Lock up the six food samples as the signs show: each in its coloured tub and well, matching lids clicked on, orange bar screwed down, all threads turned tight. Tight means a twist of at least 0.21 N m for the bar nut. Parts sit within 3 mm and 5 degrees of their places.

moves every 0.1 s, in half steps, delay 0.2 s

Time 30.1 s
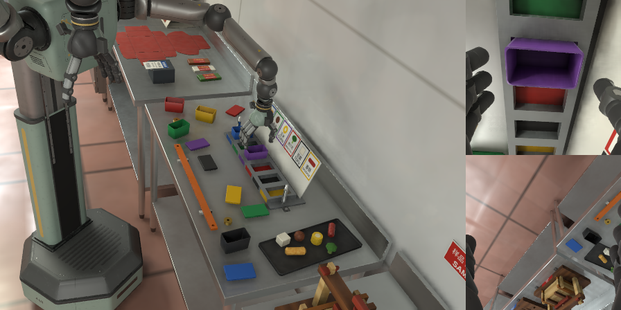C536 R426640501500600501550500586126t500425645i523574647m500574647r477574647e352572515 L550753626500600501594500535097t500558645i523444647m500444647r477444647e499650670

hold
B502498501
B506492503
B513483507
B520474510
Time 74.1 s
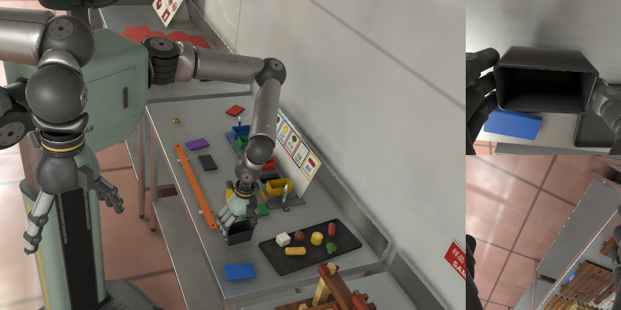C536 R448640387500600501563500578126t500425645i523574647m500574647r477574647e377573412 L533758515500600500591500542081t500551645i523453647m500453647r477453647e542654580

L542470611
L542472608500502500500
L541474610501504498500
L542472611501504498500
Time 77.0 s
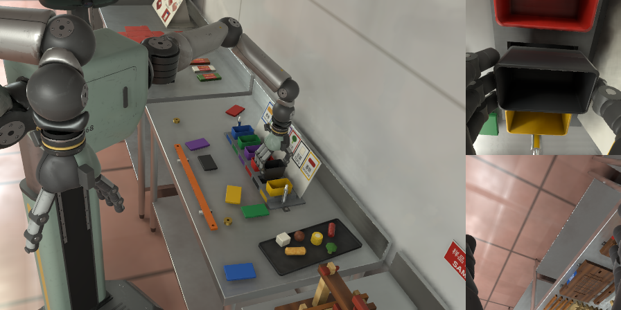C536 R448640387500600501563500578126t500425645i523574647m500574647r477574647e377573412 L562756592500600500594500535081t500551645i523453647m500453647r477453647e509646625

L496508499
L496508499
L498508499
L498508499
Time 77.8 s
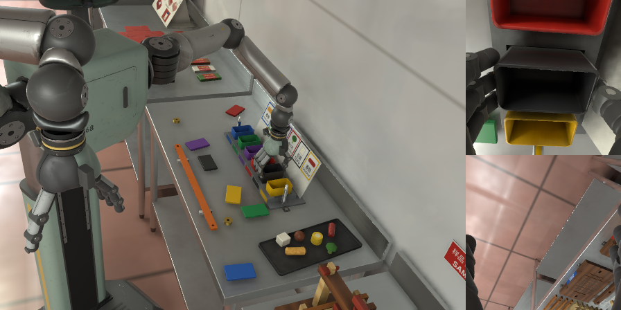C536 R448640387500600501563500578126t500425645i523574647m500574647r477574647e377573412 L562761591500600500594500535081t500551645i523453647m500453647r477453647e511646623

L497506500
hold
L497500500
hold
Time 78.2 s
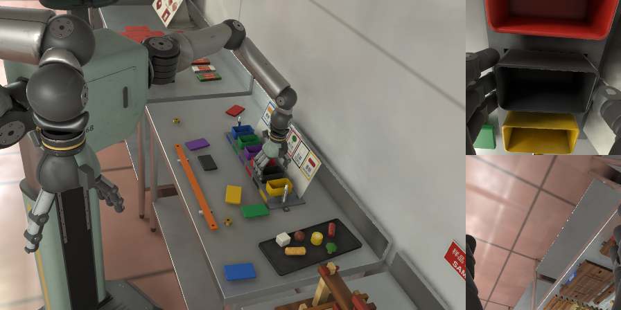C536 R448640387500600501563500578126t500425645i523574647m500574647r477574647e377573412 L562763591500600500594500535081t500551645i523453647m500453647r477453647e512647622

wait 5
Lt500493500i500504500m500504500r500505500
Lt500498500i500501500m500501500r500501500
Lt500501500i500499500m500499500r500499500
hold
Lt500501500i500499500m500499500r500499500
Li500499500m500499500r500499500
Lt500503500i500496500m500496500r500496500
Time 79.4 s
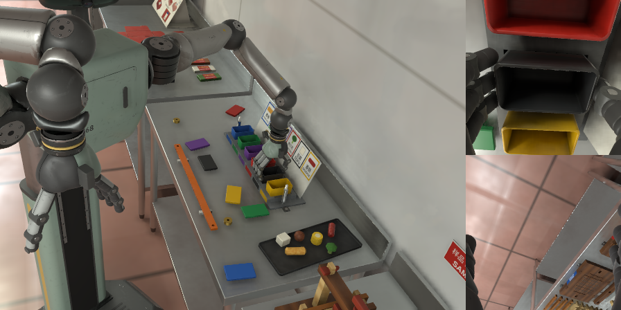C536 R448640387500600501563500578126t500425645i523574647m500574647r477574647e377573412 L562763591500600500594500535084t500554645i523451647m500452647r477452647e512647622

Lt500507500i500493500m500492500r500493500
Lt500506500i500493500r500493500
Lt500503500
hold
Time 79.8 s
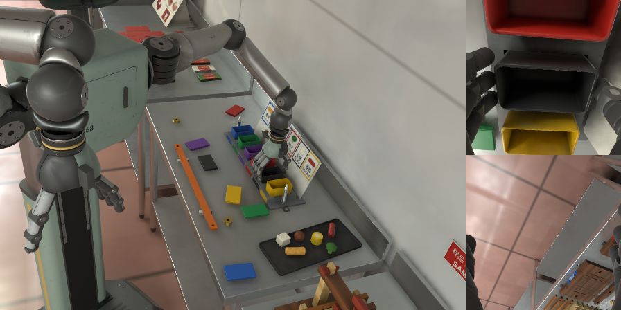C536 R448640387500600501563500578126t500425645i523574647m500574647r477574647e377573412 L562763591500600500594500535095t500558645i523446647m500445647r477446647e512647622

hold
L497496500
L497492500
L500482500
L500462500
L497444500
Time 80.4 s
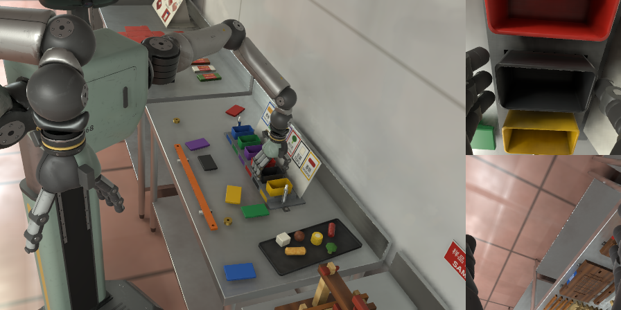C536 R448640387500600501563500578126t500425645i523574647m500574647r477574647e377573412 L562762591500600500594500535097t500558645i523444647m500444647r477444647e511646623

L497434500
L497438500e481502510
L497464500
L498486499
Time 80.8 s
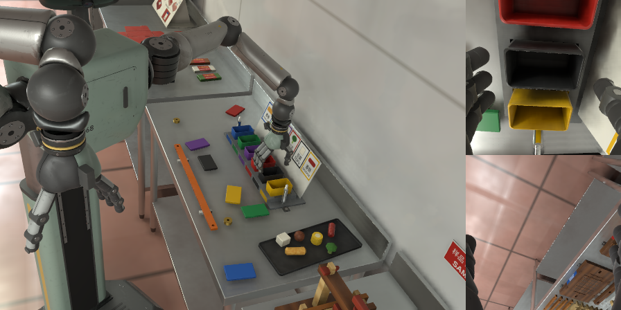C536 R448640387500600501563500578126t500425645i523574647m500574647r477574647e377573412 L562750592500600500594500535097t500558645i523444647m500444647r477444647e506645626

L498498499
hold
hold
hold
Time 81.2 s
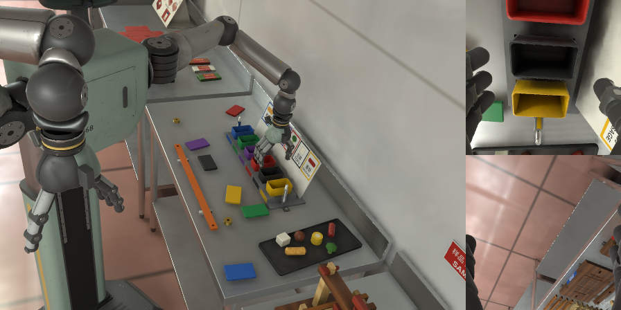C536 R448640387500600501563500578126t500425645i523574647m500574647r477574647e377573412 L562748591500600500594500535097t500558645i523444647m500444647r477444647e506646626

Lt500501500i500496500m500498500r500496500
Lt500506501i500486498m500494501r500483498
Lt500511501i500473494m500488501r500468492
Lt500515500i500462486m500485500r500467489
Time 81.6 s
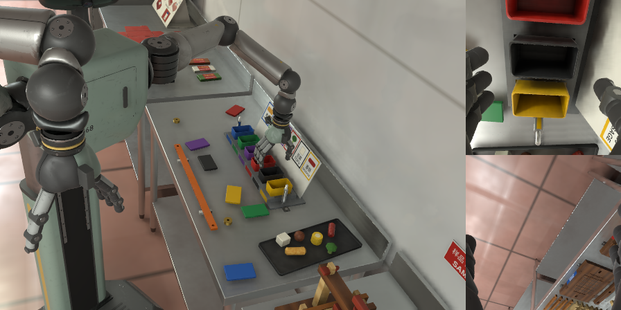C536 R448640387500600501563500578126t500425645i523574647m500574647r477574647e377573412 L562748591500600500594500535100t500560646i523440647m500442647r477439647e506646626

Lt500510500i500472488m500489499r500471486
Lt500508499i500483490m500494499r500482488
Lt500504499i500491493r500490492
Li500493495
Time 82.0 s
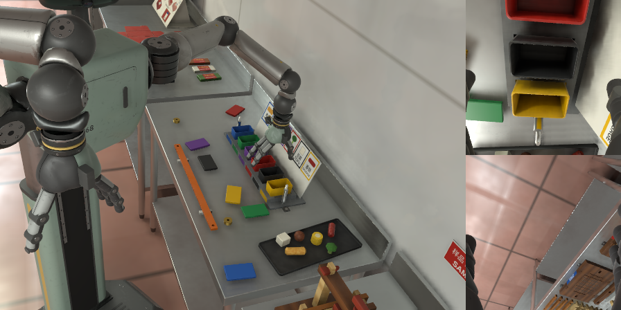C536 R448640387500600501563500578126t500425645i523574647m500574647r477574647e377573412 L562748591500600500594500535126t500574646i523403634m500427647r477400632e506646626

hold
L501492483500496500500t500497500m500504500
L509486455500490500500t500493500m500508500
L516486425499484502500t500490500m500510500
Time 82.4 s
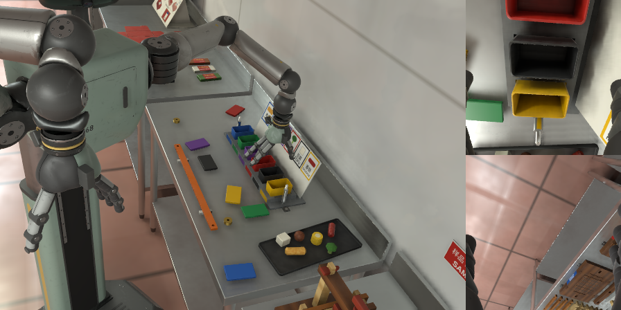C536 R448640387500600501563500578126t500425645i523574647m500574647r477574647e377573412 L562747590500600500593500536126t500575645i523397629m500427647r477401633e507646626

L520494405499478502500t500490499m500510499
L523500394499470502500t500491499m500510500
L525504393500466503500t500492499m500511500
L523504391497464503500t500494500m500511500
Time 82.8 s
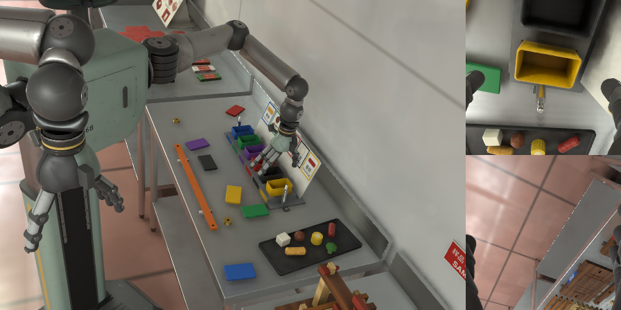C536 R448640387500600501563500578126t500425645i523574647m500574647r477574647e377573412 L567746571499600499586501551105t500563645i523397629m500440647r477401633e519646617

L522504390497462503500t500494500m500512500e563504425
L523506391499462502500t500493500m500511500e561500418
L526506391497464500500t500492500m500512500
L523506394497468500500t500491500m500512500
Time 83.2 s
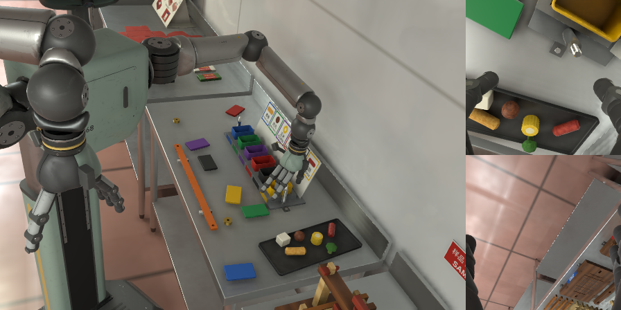C536 R448640387500600500563500578126t500425645i523574647m500574647r477574647e377573412 L574748544497600498566503575083t500555645i523397629m500455647r477401633e533647600

L518508403499474502500t500491500m500512500
L516514419497480500500t500491500m500505500
L512518439497486500500t500491500m500505500
L507514464498492499500t500491500m500504500
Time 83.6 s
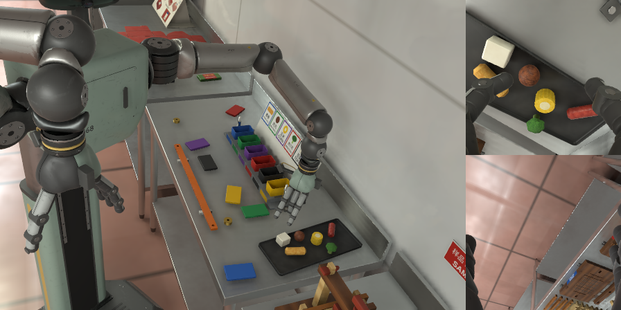C536 R448640387500600501563500578126t500425645i523574647m500574647r477574647e377573412 L578750526497600496552505585064t500547645i523397629m500466647r477401633e541650583

L502506486t500491500
L498498499t500490500m500502500
Lt500497499i500501501m500506499
Lt500491498i500503503m500516496r500499499
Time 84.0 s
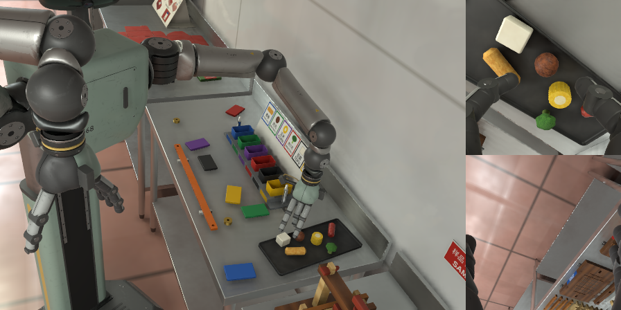C536 R448640387500600501563500578126t500425645i523574647m500574647r477574647e377573412 L580752521497600495549505587051t500538645i523397629m500469647r477401633e543651579

Lt500498500i500501500m500499500r500496496
Lt500497500i500499499m500495501r500496496
L499498502r500496496
Li500496496
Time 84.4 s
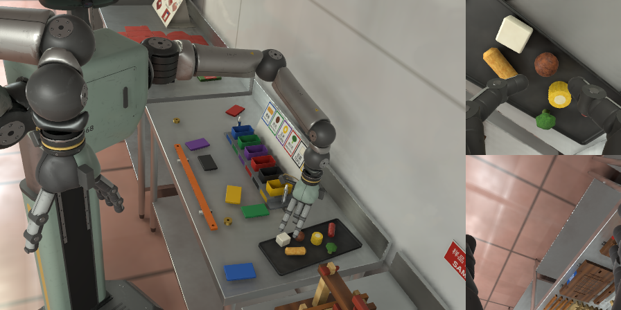C536 R448640387500600501563500578126t500425645i523574647m500574647r477574647e377573412 L580752521498600495549505587042t500533645i523400632m500474646r477402633e543651579

Li500497497
hold
Li500498498
L500502500i500497497r500496496
L509520495
L516540490
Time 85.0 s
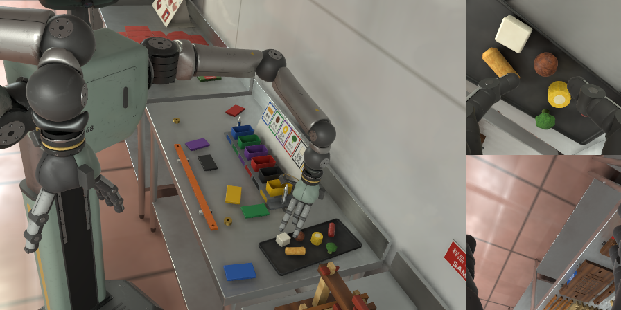C536 R448640387500600501563500578126t500425645i523574647m500574647r477574647e377573412 L580753521498600495549505587044t500532645i523400631m500470647r477403634e543651579

L511554491
L504556495500500500500
L500546500r500496497
L499534502
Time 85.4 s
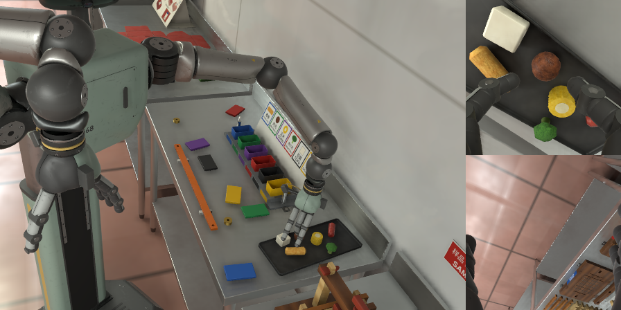C536 R448640387500600501563500578126t500425645i523574647m500574647r477574647e377573412 L583763520497600495549505587044t500532645i523400631m500470647r477403634e544656573

L497516503
Lr500496496
hold
Lr500496497
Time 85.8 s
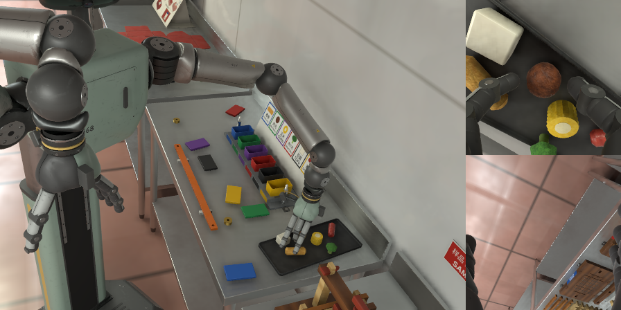C536 R448640387500600501563500578126t500425645i523574647m500574647r477574647e377573412 L583768520497600495549505587044t500532645i523400631m500470647r477400632e544659572

hold
L498498499
Lt500498500i500498498m500502500r500499499
Lt500495500m500506500
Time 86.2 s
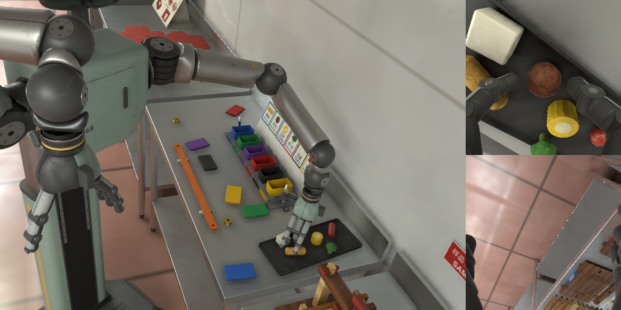C536 R448640387500600501563500578126t500425645i523574647m500574647r477574647e377573412 L583768520497600495549505587044t500532645i523400631m500470647r477397629e544659571

Lt500492500m500509500
Lt500489500m500510500
Lt500497500i500498498m500504499r500501501
Lt500497499i500500499m500505498r500505504
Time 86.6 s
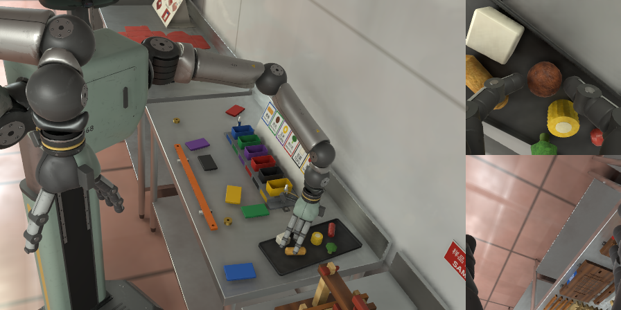C536 R448640387500600501563500578126t500425645i523574647m500574647r477574647e377573412 L583768520497600495549505587031t500526645i523401632m500477647r477398629e544659571

L495492503t500496499i500501501m500506498r500506505
L487472515i500501501r500506505e499480520
L472454534500502500500r500506505
L451454561500504500500i500501500
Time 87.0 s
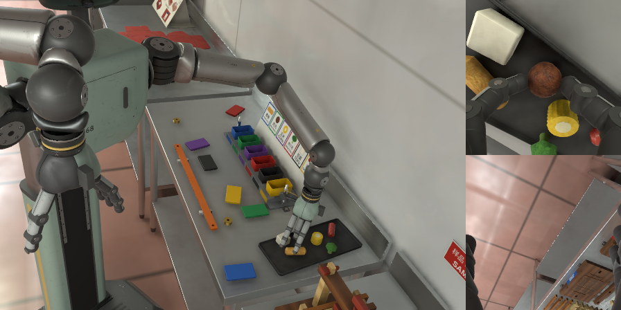C536 R448640387500600501563500578126t500425645i523574647m500574647r477574647e377573412 L582766521497600495549505587028t500524645i523403634m500479646r477403634e544657574

L435466581500506500500r500503502
L427474590500508500500r500500499
L423478595500508500500i500504503r500500499
L423480592502510501500r500502501
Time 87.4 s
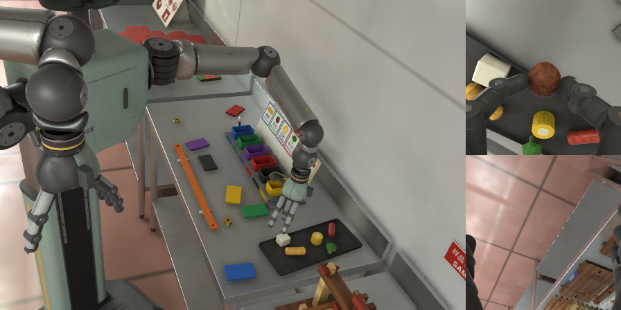C536 R448640387500600501563500578126t500425645i523574647m500574647r477574647e377573412 L569758537498600496553505585027t500524645i523405635m500479646r477407637e536652594

L425480589500510503500
L427478593499510502500
L432480597500510500500
L438482605502512501500
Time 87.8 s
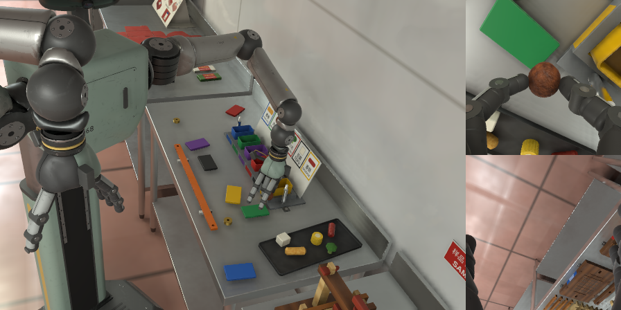C536 R448640387500600501563500578126t500425645i523574647m500574647r477574647e377573412 L553754557497600495559506581026t500523645i523408638m500479646r477409638e521648615

L450484607502512501500
L461488611500510500500e413482555
L475492617500510500500e416486544
L489494616500512500500e433484530
